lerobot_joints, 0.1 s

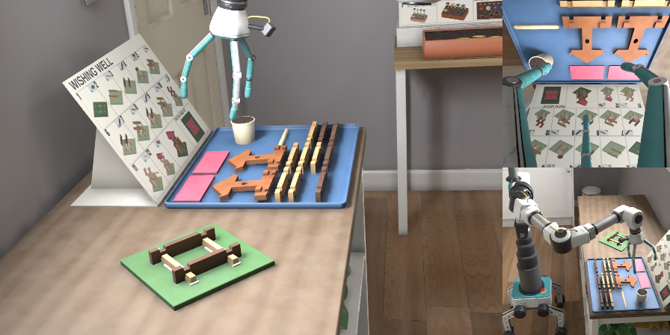R joints 77 59 -66 90 75 -90 -31, 677 -443 951, 22 -1 -98, 51 85 11, 154, tips 0 -83 199, 72 42 199, -72 42 199. Torso joints 330. Base. Camera 315 948 1383, 20 -90 -38, -98 -18 -10
{"j1.pos": 77.4, "j2.pos": 58.6, "j3.pos": -66.0, "j4.pos": 89.6, "j5.pos": 74.9, "j6.pos": -89.5, "j7.pos": -30.8, "grip.pos": 88, "thumb_x.pos": 0.0, "thumb_y.pos": -83.4, "thumb_z.pos": 199.2, "index_x.pos": 72.3, "index_y.pos": 41.6, "index_z.pos": 199.1, "middle_x.pos": -72.2, "middle_y.pos": 41.6, "middle_z.pos": 199.3, "t1.pos": 330.5, "forward.pos": 0.0, "left.pos": 0.0, "turn_left.pos": 0.0}

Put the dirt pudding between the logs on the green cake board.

{"j1.pos": 78.4, "j2.pos": 56.7, "j3.pos": -66.4, "j4.pos": 76.8, "j5.pos": 76.7, "j6.pos": -92.0, "j7.pos": -41.4, "grip.pos": 77, "thumb_x.pos": 0.0, "thumb_y.pos": -72.0, "thumb_z.pos": 199.2, "index_x.pos": 62.5, "index_y.pos": 35.9, "index_z.pos": 199.1, "middle_x.pos": -62.4, "middle_y.pos": 36.5, "middle_z.pos": 199.3, "t1.pos": 330.5, "forward.pos": 0.0, "left.pos": -0.1, "turn_left.pos": 0.0}
